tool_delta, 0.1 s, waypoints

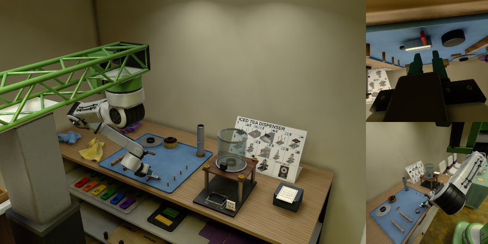R -218 1010 1510, 29 71 64, -91 0 42, 24. Base. Camera 1073, -1 42 91, 100 2 0

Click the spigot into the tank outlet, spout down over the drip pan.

R524498518499500500500 B500500500
